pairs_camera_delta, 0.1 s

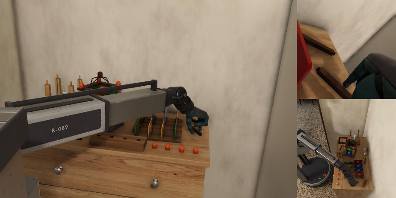R 213 135 1235, 8 92 39, 87 -26 42, 11, tips 15 26 122, 15 67 123, 6 36 87, -9 32 78, -18 32 70. Base. Camera 1492, 3 -95 -33

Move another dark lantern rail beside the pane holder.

position x=+2 y=-14 z=-4 rotation rx=+0.1 ry=+0.1 rz=-0.2 grip=-1 thumb thumb_x=-1 thumb_y=+1 thumb_z=+0 index index_x=+0 index_y=+0 index_z=+0 middle middle_x=+0 middle_y=-1 middle_z=-1 ring ring_x=+0 ring_y=+0 ring_z=-1 little little_x=+0 little_y=+0 little_z=+1 | base forward=+0 left=+0 turn_left=+0.0
